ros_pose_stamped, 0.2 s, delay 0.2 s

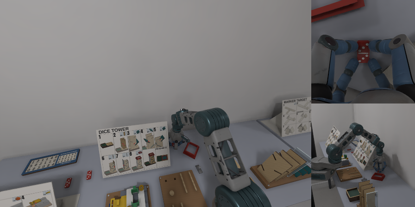R 577 206 16, 0 0 -100, -24 97 0, 34, tips 0 -26 157, 27 0 156, 0 27 156, -26 0 156. Base. Camera 24 188 777, 78 23 -58, 29 -96 0
pose: {position: {x: 0.5773, y: 0.2060, z: 0.0159}, orientation: {x: -0.123, y: 0.992, z: 0.000, w: 0.001}}
gripper: {position: 0.0342}
thumb: {thumb_x: 0.0000, thumb_y: -0.0262, thumb_z: 0.1565}
index: {index_x: 0.0273, index_y: 0.0000, index_z: 0.1562}
middle: {middle_x: 0.0000, middle_y: 0.0270, middle_z: 0.1565}
ring: {ring_x: -0.0262, ring_y: 0.0000, ring_z: 0.1561}
base: {forward: 0.0000, left: 0.0000, turn_left: 0.000}

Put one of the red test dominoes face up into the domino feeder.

pose: {position: {x: 0.5661, y: 0.1993, z: 0.0150}, orientation: {x: 0.009, y: 1.000, z: -0.001, w: 0.000}}
gripper: {position: 0.0187}
thumb: {thumb_x: 0.0000, thumb_y: -0.0235, thumb_z: 0.1557}
index: {index_x: 0.0232, index_y: 0.0000, index_z: 0.1550}
middle: {middle_x: 0.0000, middle_y: 0.0225, middle_z: 0.1549}
ring: {ring_x: -0.0226, ring_y: 0.0000, ring_z: 0.1547}
